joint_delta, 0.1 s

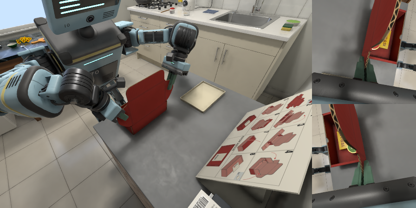R joints 139 35 -93 83 119 -78 -43, 584 -119 144, -1 43 -90, 100 1 0, 2. L joints 129 35 -76 84 108 -87 -37, 582 126 144, 0 -43 -90, -100 -2 1, 2. Torso joints 297. Base. Camera 928 -247 532, -55 46 -70, 68 73 -5

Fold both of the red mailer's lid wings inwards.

R509513493532483526575498 L502514497532484520569498 B500500500
